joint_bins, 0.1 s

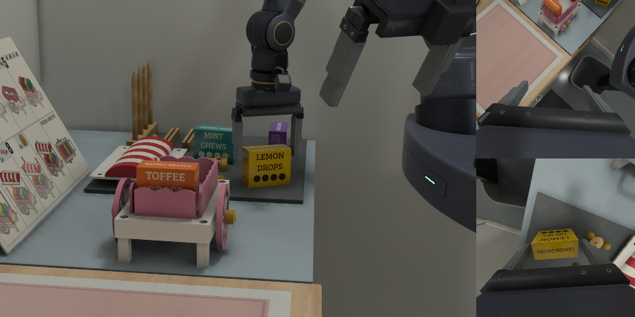R joints 5 36 -1 118 -41 30 -75, 393 -233 73, 0 0 -100, 97 26 0, 102. L joints 37 2 -3 97 12 74 -107, 356 404 315, 22 -41 -89, -88 -47 0, 110. Torso joints 564. Base. Camera 546 1111 444, -7 -96 -28, -100 7 2

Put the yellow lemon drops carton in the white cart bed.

128 128 128 128 128 128 128 143 128 128 128 128 128 128 128 255 128 128 128 128
